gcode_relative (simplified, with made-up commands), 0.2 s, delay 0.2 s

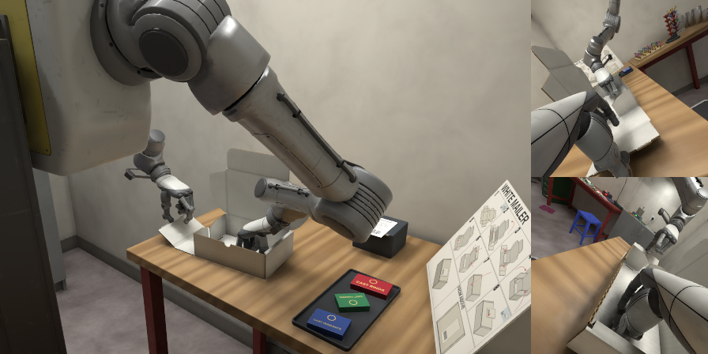R 486 -76 2, -1 2 -100, -3 100 2, 5, tips 17 34 119, 19 62 120, 7 49 67, -11 47 60. L 498 194 48, -11 -22 -97, -2 97 -22, 31, tips 14 -16 123, 17 -79 124, 7 -47 80, -11 -43 71. Base. Camera -362 -635 618, 80 49 -34, 52 -85 1

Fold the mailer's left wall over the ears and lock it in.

T1 G91 G1 X0.0 Y0.0 Z0.0 A0.0 B0.0 C0.0 S5.2
T1 M100 (thumb) 0.0 -1.1 0.0
T1 M100 (index) 0.0 1.6 0.1
T2 G91 G1 X-0.5 Y-1.2 Z0.9 A0.0 B0.0 C0.0 S9.2
T2 M100 (thumb) 0.1 -1.7 -0.2
